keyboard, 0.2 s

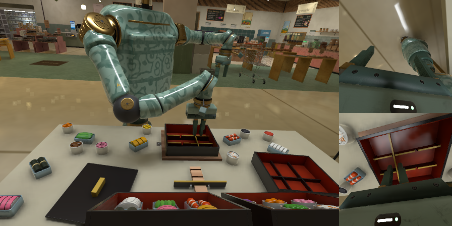R 142 379 647, 1 100 0, -100 1 -8, 16. L 320 238 1072, -1 100 0, -62 0 -78, 110. Base. Camera 447, 3 42 91, 100 -7 0

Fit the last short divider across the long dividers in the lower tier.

R> a1 r15 s15 q7
